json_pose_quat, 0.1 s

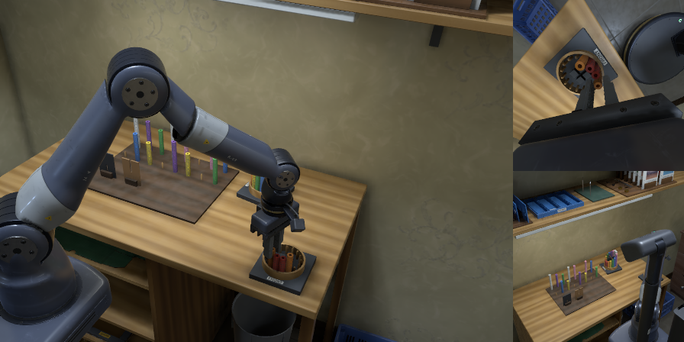R 368 -398 86, 0 0 -100, -93 37 0, 19. Base. Camera -399 -630 831, 78 29 -55, 38 -93 5
{"arm": {"position": [0.368, -0.398, 0.086], "rotation": [0.000, -0.560, 0.829, -0.001], "gripper": 0.019}, "base": [0.000, 0.000, 0.000]}

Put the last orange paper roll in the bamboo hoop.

{"arm": {"gripper": 0.028}}
